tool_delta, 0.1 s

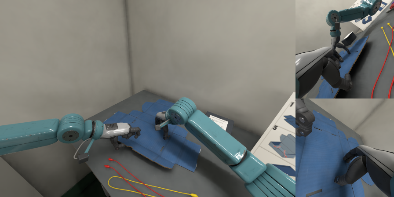R 66 427 404, 0 100 0, -30 -1 96, 62, tips 15 8 124, 21 85 125, 4 86 125. L -71 404 320, 34 93 16, -84 38 -39, 29, tips 15 -18 107, 16 -79 109, 6 -43 74. Base. Head 8 31. Camera 1244, 0 52 86, 100 0 0

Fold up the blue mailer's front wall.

R498497522501500500499t499501500i500500500m501499500 L495493498501500500499t499499500i500500500m500500500 B500500500
